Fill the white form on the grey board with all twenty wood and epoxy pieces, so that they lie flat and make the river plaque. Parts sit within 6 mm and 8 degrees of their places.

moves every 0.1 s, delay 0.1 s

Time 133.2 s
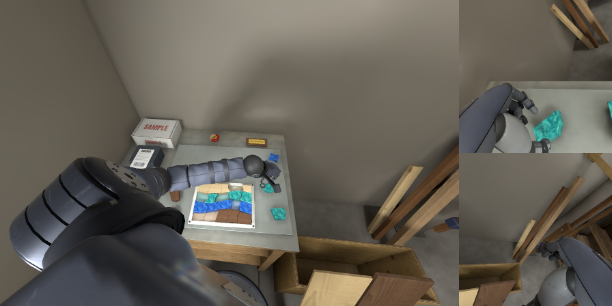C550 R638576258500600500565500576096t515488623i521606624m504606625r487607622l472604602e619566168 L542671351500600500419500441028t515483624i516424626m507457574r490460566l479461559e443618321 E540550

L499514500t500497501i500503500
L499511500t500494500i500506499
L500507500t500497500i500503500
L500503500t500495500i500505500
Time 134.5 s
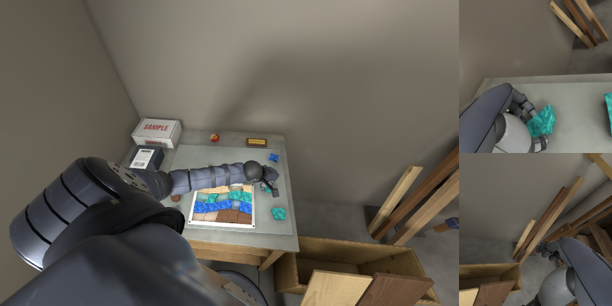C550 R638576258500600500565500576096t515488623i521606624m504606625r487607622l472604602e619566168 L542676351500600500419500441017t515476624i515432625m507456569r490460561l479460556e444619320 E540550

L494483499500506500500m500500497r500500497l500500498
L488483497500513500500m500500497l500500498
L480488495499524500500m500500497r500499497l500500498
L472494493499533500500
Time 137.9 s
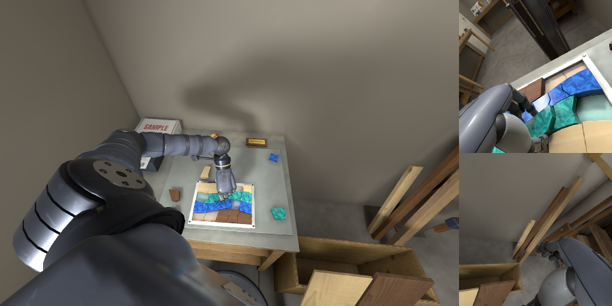C550 R638576258500600500565500576096t515488623i521606624m504606625r487607622l472604602e619566168 L492674339500600500485500599019t515477624i515431625m507454562r490457555l478458551e426593338 E540550

Lt500503500i500497500
Lt500502500
hold
hold
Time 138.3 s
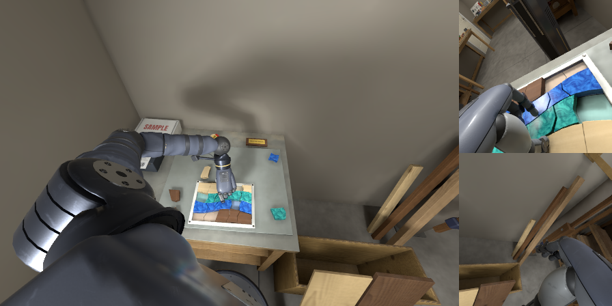C550 R638576258500600500565500576096t515488623i521606624m504606625r487607622l472604602e619566168 L492674339500600500485500599023t515479624i515428625m507454562r490457555l478458551e426593338 E540550

L500498500i501498500
L500492500t500501500
L502486502500499500500t500506500i500494500m500501504r500501502l500501501
L508486507500496499500t500508500i499492500m500502507r500502506l501502505
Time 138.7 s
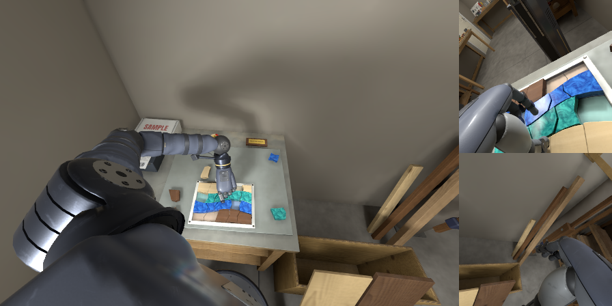C550 R638576257500600500565500576096t515488623i521606624m504606625r487607622l472604602e619566168 L492672339500600500485500599024t515480624i516426625m507455563r490457556l478458551e426593338 E540550

L517489514501492497500m500502507r500501504l500501503
L528494524502488495500m500500506r500503504l501501505e512501505
L537498532502484493500m500500505r500502504l501501504
L542499536503481492500
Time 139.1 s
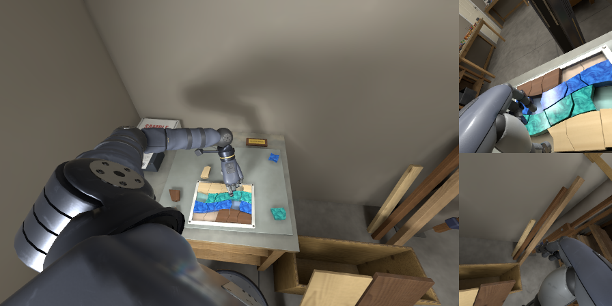C550 R638576258500600500565500576096t515488623i521606624m504606625r487607622l472604602e619566168 L504668349507600502468500595035t515487624i515419625m507456572r490461562l479460557e430593340 E540550

L544500537504480491500r500500502l500500502
L546500538505480492500r500500502l500500501
L546500537506480492500
L546500538506480492500r500499501e528506503
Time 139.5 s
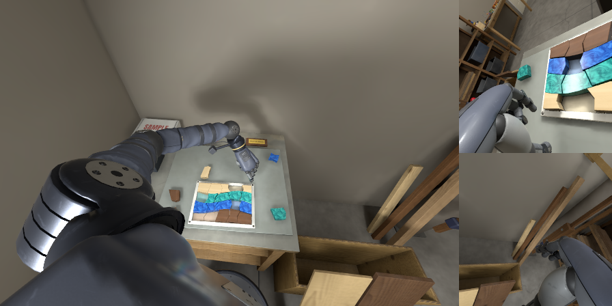C550 R638576258500600500565500576096t515488623i521606624m504606625r487607622l472604602e619566168 L524668365517598512441500581035t515488624i515419625m507457574r490461565l479461559e441598341 E540550

L546501538507480493500r500499501
L547500538508480494500
L546501536508480494500
L544502535508481495500
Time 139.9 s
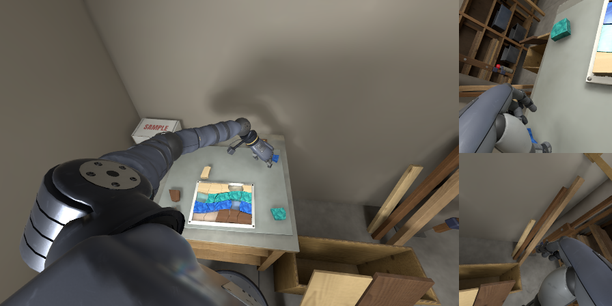C550 R638576258500600500565500576096t515488623i521606624m504606625r487607622l472604602e619566168 L544668382520594527420500560035t515488624i515419625m507457574r490460566l479461559e456600341 E540550

L539503531507483496500
L529503523506487497500
L518504514504492498500
L507503506
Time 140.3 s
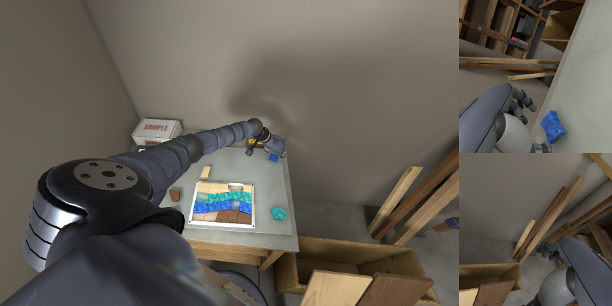C550 R638576258500600500565500576096t515488623i521606624m504606625r487607622l472604602e619566168 L557669393518591537410500543035t515488624i515419625m507457574r490460566l479461559e470601340 E540550

hold
L500500500501500500500
L500500500
hold
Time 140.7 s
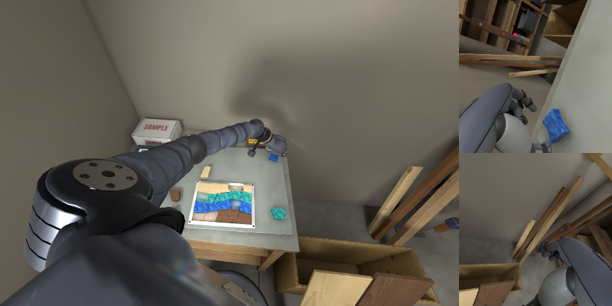C550 R638576258500600500565500576096t515488623i521606624m504606625r487607622l472604602e619566168 L557669393518591538410500543035t515488624i515419625m507457574r490460566l479461559e471601340 E540550

L500502500
L499507500
L499512500
L500515501
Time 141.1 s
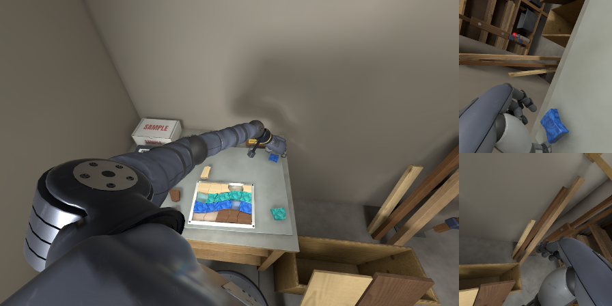C550 R638576258500600500565500576096t515488623i521606624m504606625r487607622l472604602e619566168 L557672393518591538410500543035t515488624i515419625m507457574r490460566l479461559e472602339 E540550

L500514500t500499500i500501500
L500510500t501493500i501507500r500500499
L500506500t500495500i500505500r499500500
Lt500496500i500505500r500500501
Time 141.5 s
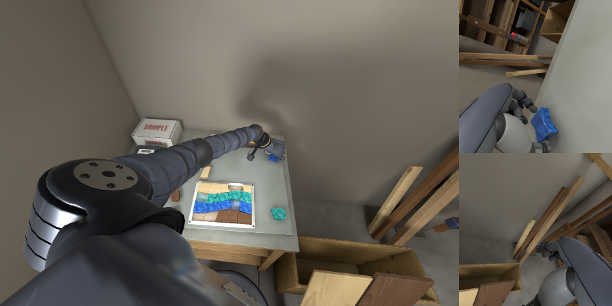C550 R638576258500600500565500576096t515488623i521606624m504606625r487607622l472604602e619566168 L557677393518591538410500543028t515483624i515424625m507457574r490460566l479461559e476603337 E540550

Lt500496500i500504500r500500501
L499500500i500504500
Lt500499500i500501500
Lt501492499i501509499m500500499r500500498l500500499
Lt501484497i502516497m500500497r500500497l500500497
Lt501481496i502519496r500500497l501500497
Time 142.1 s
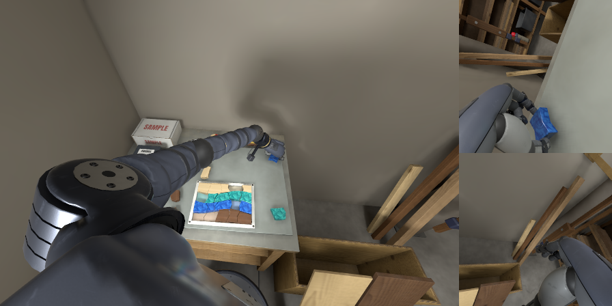C550 R638576258500600500565500576096t515488623i521606624m504606625r487607622l472604602e619566168 L557677393518591538410500543024t515481624i515427625m507457573r490460565l478461558e476603337 E540550

L500498500m500500497r500500497
L500492500t502479496i503521495m500500497r500500497l501499498
L499485499500498500500m500500497r500500497l500499498
L494482493500493500500t502479495m500500497r500500497l500500498e468496509
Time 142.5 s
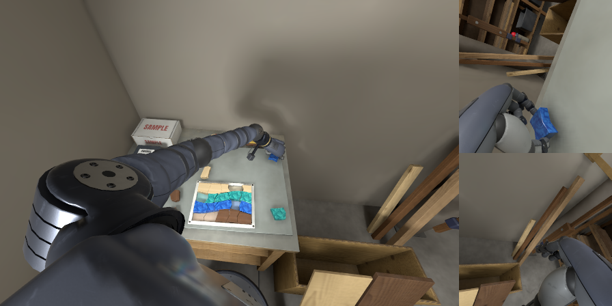C550 R638576258500600500565500576096t515488623i521606624m504606625r487607622l472604602e619566168 L557674393517591538409499542024t515481624i516427625m507456569r490460561l479460555e472602338 E540550

L488484485500488500500i502520495m500500497r500500497l500500498e457497507
L483491477500483500500e456503499
L482495473499480499500m500500497r500499498l500499498e462513489
L482497471499478499500e467521480
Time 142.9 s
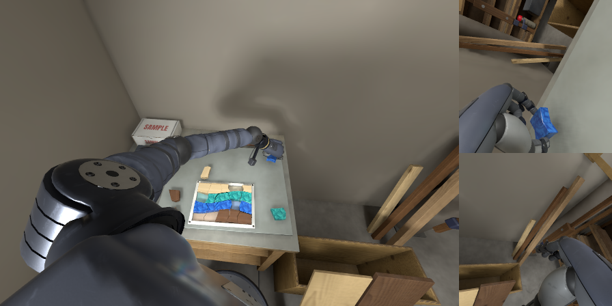C550 R638576258500600500565500576096t515488623i521606624m504606625r487607622l472604602e620566168 L551670386509591541403499523023t515480624i516427625m507456566r490460558l479460553e459602340 E540550

L480498470500475500500e472526473
L477499468500472500500m500499499r500499499l500499499
L473499464500469500500
L469500460501465500500
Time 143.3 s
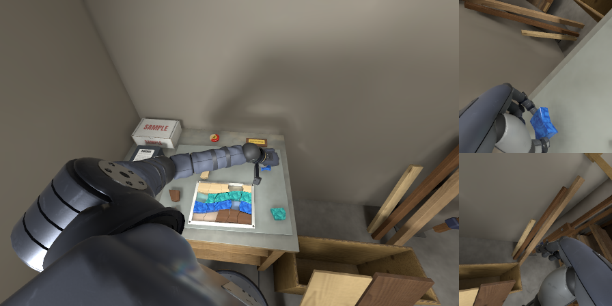C550 R638576257500600500565500576096t515488623i521606624m504606625r487607622l472604602e619566168 L539669370491591540402500480024t515480624i516427625m507456563r490459557l478458551e443616325 E540550

L467500457501462501500r499499499
L466499456500462501500
L466500456500462501500
L466501457500462501500
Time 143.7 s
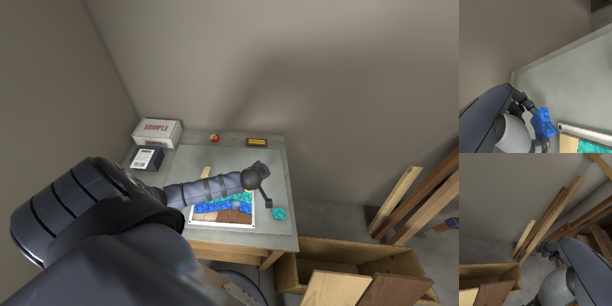C550 R638576258500600500565500576096t515488623i521606624m504606625r487607622l472604602e619566168 L525669354474591532423500436024t515480624i516427625m507455563r490458556l478458551e441625309 E540550

L467502458500463501500
L469504459500464501500e509513459
L474506465500470501500
L482507475499479502500
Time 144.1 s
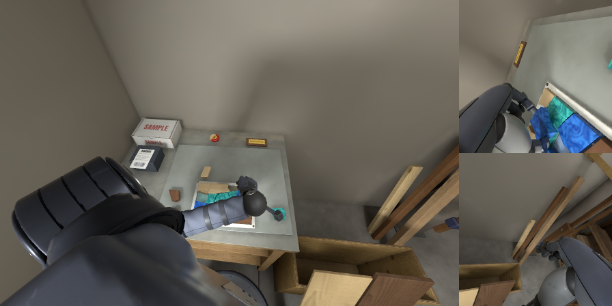C550 R638576258500600500565500576096t515488623i521606624m504606625r487607622l472604602e619566168 L511669336461591514467501406024t515480624i516427625m507455563r490458556l478458551e442632289 E540550

L490507486499488502500
L496504494
hold
hold
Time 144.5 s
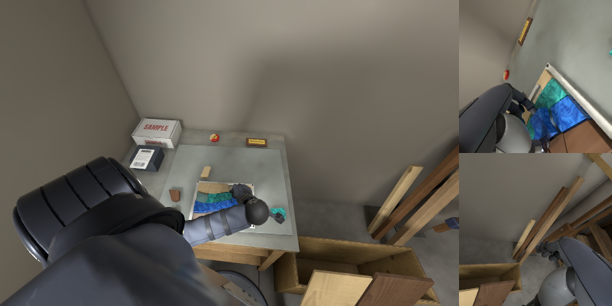C550 R638576258500600500565500576096t515488623i521606624m504606625r487607622l472604602e619566168 L506671331458591508482500402024t515480624i516427625m507455563r490458556l478458551e444634282 E540550

hold
L500501500
L500503500500499500500
L500504500
L500505500
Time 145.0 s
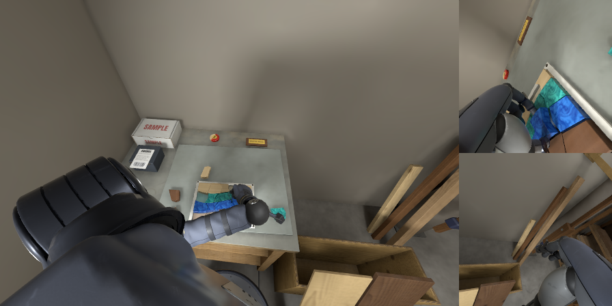C550 R638576258500600500565500576096t515488623i521606624m504606625r487607622l472604602e619566168 L506672331458591507482500402024t515480624i516427625m507455563r490458556l478458551e444634282 E540550

L500505500
L500504500
L500503500
hold
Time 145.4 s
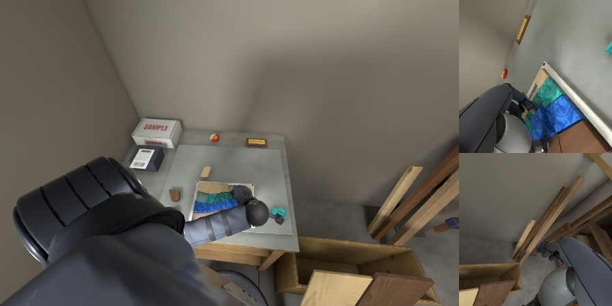C550 R638576258500600500565500576096t515488623i521606624m504606625r487607622l472604602e619566168 L506674331458591508482500402024t515480624i515427625m507455563r490458556l478458551e444634282 E540550

L500500500
hold
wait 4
Lt503481496i502518495r500499500
L499500500t501492499i500508499
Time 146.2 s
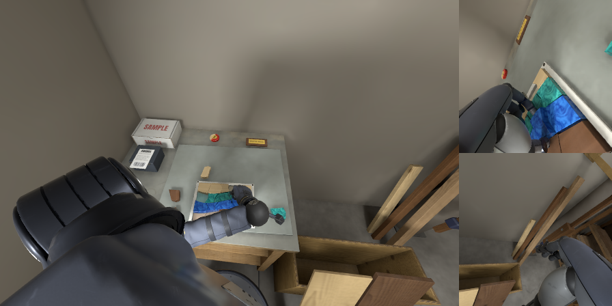C550 R638576258500600500565500576096t515488623i521606624m504606625r487607622l472604602e619566168 L506674331458591507482500402024t515480624i515427625m507455563r490458556l478458551e444634282 E540550

Lt500501500i500499500r500501500
Lt499502500i500498500r500501500
Lt500503500i501498500
Lt500503500i500497500
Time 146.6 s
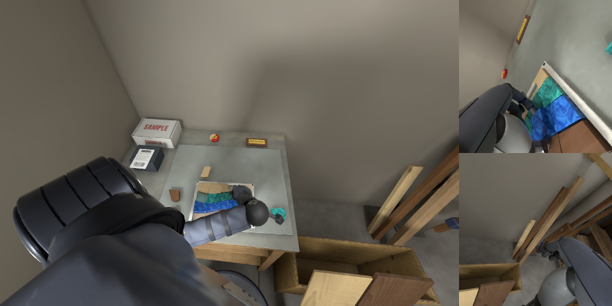C550 R638576258500600500565500576096t515488623i521606624m504606625r487607622l472604602e619566168 L506674331458591507482500402028t515483624i515425625m507455563r490458556l478458551e444634281 E540550

Li500498500
Li500498500
Lm500500501r500500501l500500501
L500494500
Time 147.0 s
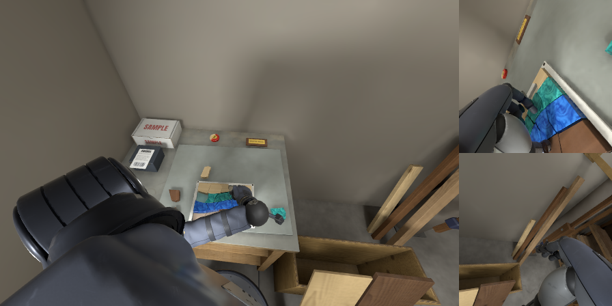C550 R638576258500600500565500576096t515488623i521606624m504606625r487607622l472604602e619566168 L506674331458591507482500402031t515485624i515422625m507455563r490458556l478458551e444634281 E540550

L500486500
L500487500m500501505r500500503l500500501
Lm500500506r500500504l501502505
L500499500t500499500m500500506r500501503l501502503
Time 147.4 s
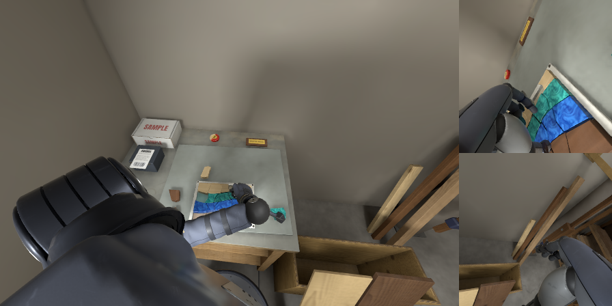C550 R638576258500600500565500576096t515488623i521606624m504606625r487607622l472604602e619566168 L506670331458591507482500402031t515485624i515422625m507456567r490458559l478458552e444634282 E540550

Lm499500505r500500502l501503504
Lt500501500i500498500m499501504r500500502l501502503
L506498499500499498500t500503500i500496500r500500502l500500504
L514494497499498496500r500500502l500500502
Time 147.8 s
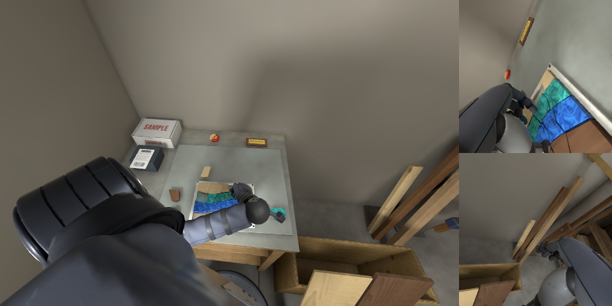C550 R638576258500600500565500576096t515488623i521606624m504606625r487607622l472604602e619566168 L507669330459591507483500401032t515486624i515420625m506457574r490459563l479462558e445634282 E540550

L528494494498496492500r500500502
L541496491498494488500r500500502
L550498489499493485500t500501500
L554499488499493484500r500501501e536501491
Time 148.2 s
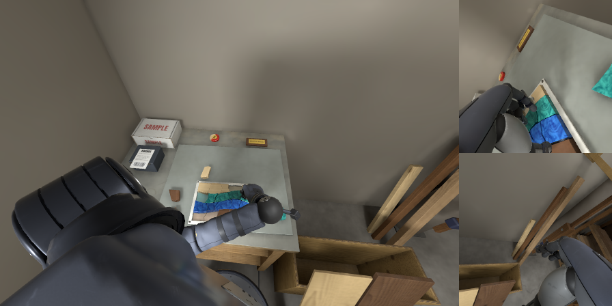C550 R638576258500600500565500576096t515488623i521606624m504606625r487607622l472604602e619566168 L521668327471596502489499401035t515487624i515418625m506457574r490459565l478462559e454635279 E540550

L553500488499493484500r500501501e533499496
L550501489500493484500e527498507
L539503491500495487500e518497515
L527504494500497491500l500499500e511497511
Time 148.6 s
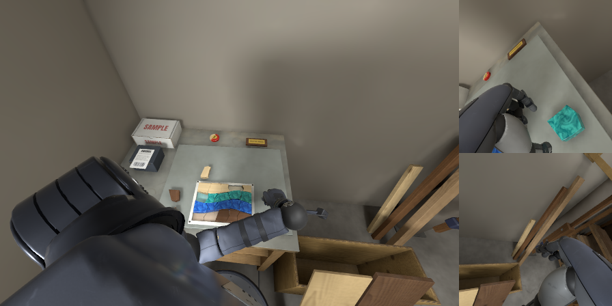C550 R638576258500600500565500576096t515488623i521606624m504606625r487607622l472604602e619566168 L546668322496600500500500400035t515488624i515418625m506457574r490460566l478462559e469635280 E540550

L514503498500498495500
L505501499
hold
hold
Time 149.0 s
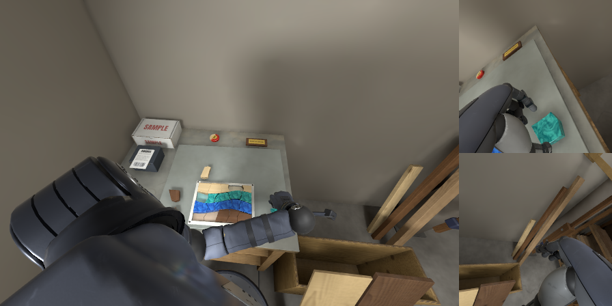C550 R638576258500600500565500576096t515488623i521606624m504606625r487607622l472604602e619566168 L550669321500600500502500400035t515488624i515418625m506457574r490460566l478461559e472634281 E540550

L499506500
L499512500
L499515500
L499515500t500497500i500504500
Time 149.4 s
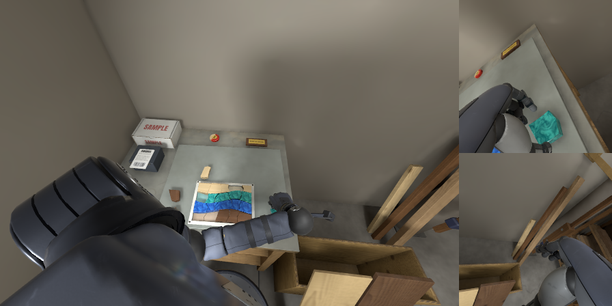C550 R638576258500600500565500576096t515488623i521606624m504606625r487607622l472604602e619566168 L550673321500600500502500400035t515488624i515418625m506457574r490460566l478461559e471634280 E540550

L499511499t500495500i500505500
L500507500t500497500i500503500
L500503500t500496500i500505500
L500501500t500496500i500505500
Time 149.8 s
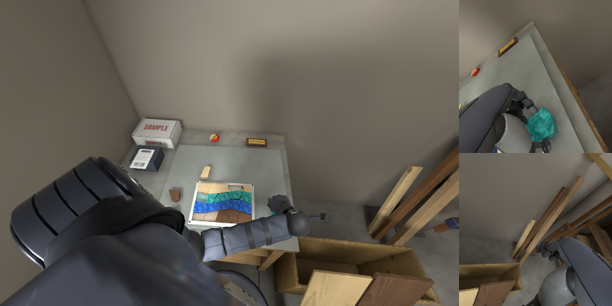C550 R638576258500600500565500576096t515488623i521606624m504606625r487607622l472604602e619566168 L550677321500600500502500400029t515484624i515423625m506457574r490460566l478461559e470634280 E540550

Lt500496500i500505500
Lt500499500i500501500
Lt501492499i501508499m500500499r500500499l501500499
Lt501484497i501516497m501500497r500500497l501500497
Lt501480496i502520495
L500499500m500500497r500500497l501500497
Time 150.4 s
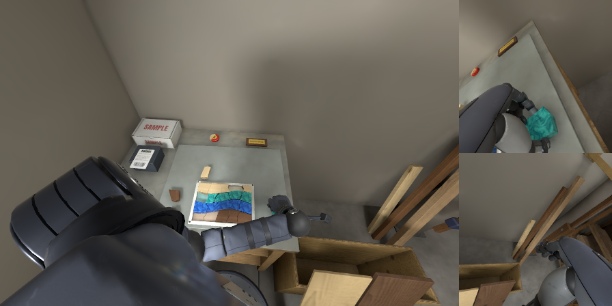C550 R638576258500600500565500576096t515488623i521606624m504606625r487607622l472604602e619566168 L550677321500600500502500400024t515481624i515427625m507457571r490460564l479461557e470634280 E540550

L500493500t502479495i503521494m500500497r500500497
L498485500m500500497r500500497l500500498
L491482502i502520495m500500497r500500497l500500498
L482484504500502500500
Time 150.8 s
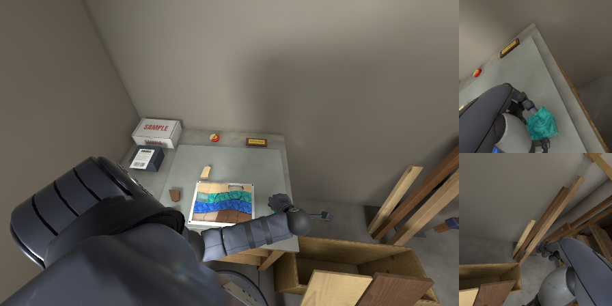C550 R638576258500600500565500576096t515488623i521606624m504606625r487607622l472604602e619566168 L548672321500600500502500400024t515481624i516427625m506457567r490460560l479461554e469635280 E540550

L467489508500504500500m500500497r500499497l500499498e466502508
L454494511500506500500e451501512
L446498512500507500500e441496515
L443499513500507500500t501479495i503521495m500499498r500499499l500499499e437490514
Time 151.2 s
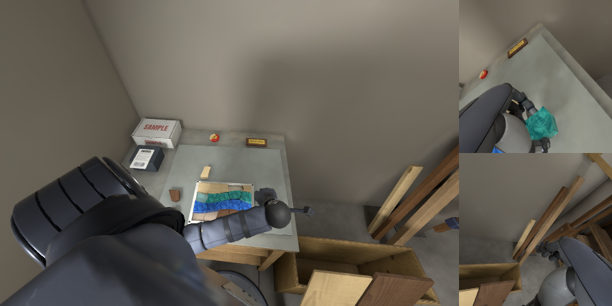C550 R638576258500600500565500576096t515488623i521606624m504606625r487607622l472604602e619566168 L530669325500600500494500400024t515481624i515427625m506457565r490459557l479460552e450634284 E540550

L443499513500507500500e436484511
L443500513500507500500e436479509
L443500513500507500500m500499499r499499499l500499499e436472509
L443500513500507500500e437464509
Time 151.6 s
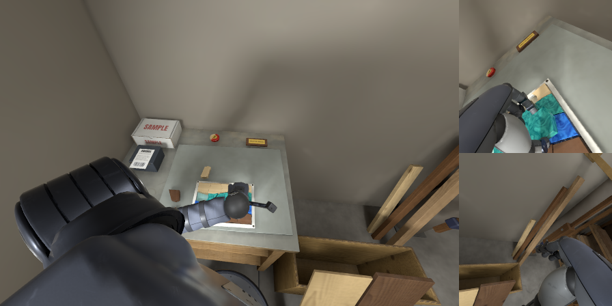C550 R638576258500600500565500576096t515488623i521606624m504606625r487607622l472604602e619565168 L509668330500600500485500401024t515481624i516427625m506456563r490458557l478459551e429628288 E540550

L442500513500506500500e439456510
L442501513500506501500e443449510
L446502513500506501500
L451504511500506500500
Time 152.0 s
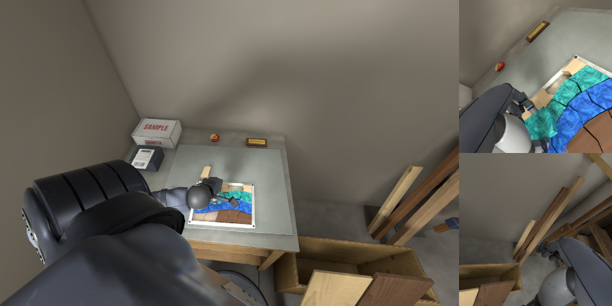C550 R638576258500600500565500576096t515488623i521606624m504606625r487607622l472604602e620566168 L484669336500600500475500403025t515481624i516427625m506455562r490458556l478458551e402610292 E540550

L463505508500505500500
L476506506500503500500
L488504503
hold
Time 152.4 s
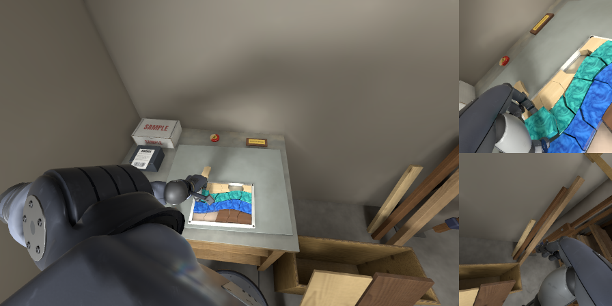C550 R638576258500600500565500576096t515488623i521606624m504606625r487607622l472604602e619566168 L469671340500600499469500405025t515481624i516427625m506455562r490458556l478458551e389592294 E540550

hold
hold
L500501500
L499503500
